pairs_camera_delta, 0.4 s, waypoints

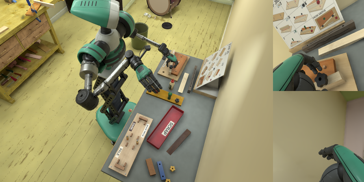R 110 -30 971, 67 72 18, -1 25 -97, 96, tips 15 -12 123, 21 106 124, 4 106 125, -13 107 122, -28 104 102. L 320 -230 1760, -1 60 80, -100 -8 5, 45, tips 16 -17 124, 24 -77 125, 7 -77 125, -10 -41 65, -21 -40 59. Base. Camera 1375, 0 -59 -81

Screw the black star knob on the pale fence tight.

R: position x=+1 y=+1 z=+0 ring ring_x=+0 ring_y=+0 ring_z=+0 | L: position x=+0 y=+0 z=+0 rotation rx=+0.5 ry=-29.5 rz=-40.6 grip=+1 ring ring_x=+0 ring_y=+0 ring_z=-1 little little_x=+0 little_y=+0 little_z=-1 | base forward=+0 left=+0 turn_left=+0.0
